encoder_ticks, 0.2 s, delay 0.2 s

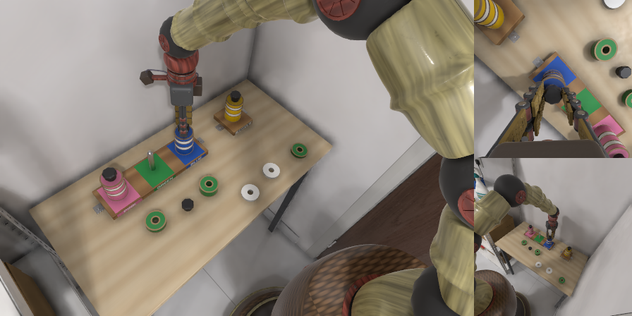R joints -19 29 29 76 0 46 126, 648 213 128, 0 0 -100, -96 30 0, 31. Torso joints 255. Base. Camera 113 351 793, 48 -30 -82, -37 -92 12
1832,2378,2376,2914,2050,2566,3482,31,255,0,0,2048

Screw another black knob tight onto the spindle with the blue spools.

1832,2383,2372,2909,2052,2575,3567,42,255,0,0,2048
